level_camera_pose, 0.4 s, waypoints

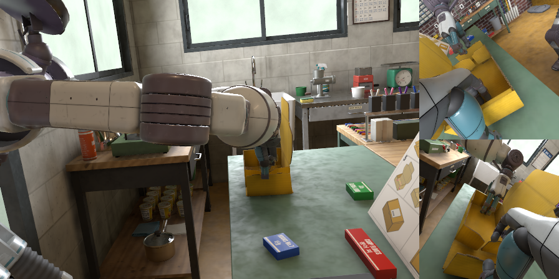R 152 393 1138, 4 99 13, 29 -14 95, 25, tips 24 27 131, 25 92 135, 9 54 93. L 171 435 1407, 1 100 4, 5 -4 100, 71, tips 21 -13 153, 30 -104 155, 6 -104 154. Base. Camera 1280, -2 23 97, 100 9 0
R538598535504599513529486595025t500500500i500500500m500500500 L543609602501600504505496600071t500500500i500500500m500500500 B500500500

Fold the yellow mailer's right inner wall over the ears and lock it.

R538595531504599513530486594048t497481520i496510515m501500500 L543613603501600509505491600070i500503500m499499501
